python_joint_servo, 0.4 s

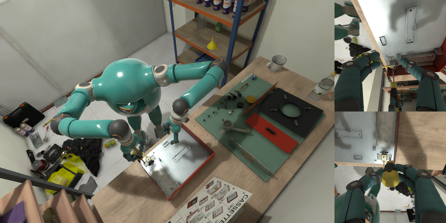R joints 135 36 -77 77 -70 97 -56, 500 29 198, 5 0 -100, 60 -80 3, 22, tips 0 -21 144, 12 17 145, -12 19 146. L joints 121 93 -79 123 -62 71 72, 428 192 142, 11 -35 -93, 96 27 1, 46, tips 0 32 145, 12 -31 147, -12 -31 146. Torso joints 411. Base. Camera 820 223 972, -56 -1 -83, 17 98 -13
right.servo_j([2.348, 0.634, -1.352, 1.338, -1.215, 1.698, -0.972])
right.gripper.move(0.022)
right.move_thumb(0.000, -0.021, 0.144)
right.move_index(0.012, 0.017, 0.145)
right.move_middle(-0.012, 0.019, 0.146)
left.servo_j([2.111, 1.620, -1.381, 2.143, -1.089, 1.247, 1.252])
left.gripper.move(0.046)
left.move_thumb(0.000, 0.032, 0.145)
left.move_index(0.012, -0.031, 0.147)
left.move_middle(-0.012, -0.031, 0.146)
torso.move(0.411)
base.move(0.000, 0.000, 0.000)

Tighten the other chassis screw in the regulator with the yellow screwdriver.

right.servo_j([2.427, 0.610, -1.483, 1.293, -1.134, 1.676, -0.070])
right.gripper.move(0.007)
right.move_thumb(0.000, 0.015, 0.124)
right.move_index(0.012, -0.013, 0.131)
right.move_middle(-0.012, -0.010, 0.133)
left.servo_j([2.116, 1.620, -1.378, 2.141, -1.087, 1.251, 1.254])
left.gripper.move(0.045)
left.move_middle(-0.012, -0.030, 0.146)
torso.move(0.409)
